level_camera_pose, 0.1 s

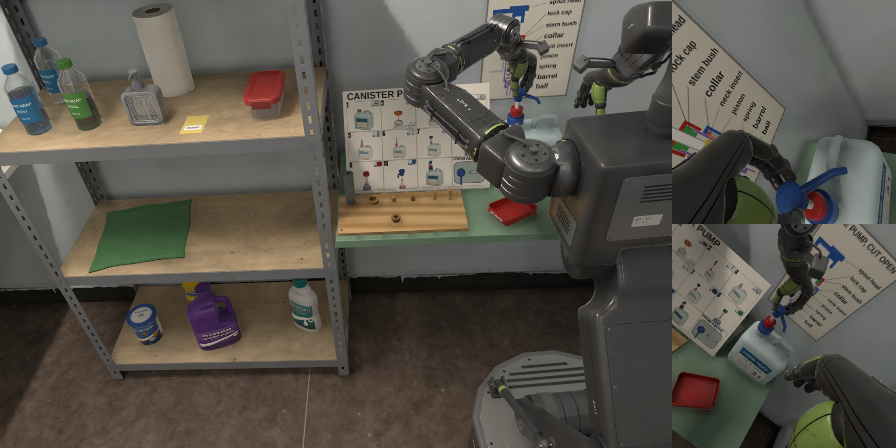R 513 663 1095, 0 100 0, -4 0 100, 96, tips 15 -12 123, 21 106 124, 4 106 125, -13 107 122, -28 104 102. L 441 738 1382, -2 100 0, -72 -1 -70, 25, tips 16 -26 124, 24 -65 126, 6 -66 125, -10 -43 56, -22 -41 51. Base. Camera 1742, -6 65 76, 100 9 0
R628666524500600500496500600096t500500500i500500500m500500500r500500500l500500500 L610684596498600500428499430025t500500500i500500500m500500500r500500500l500500500 B500500500

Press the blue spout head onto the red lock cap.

L610685596499600500408499462010t501481495i498510497m500510496r500501500l501501501
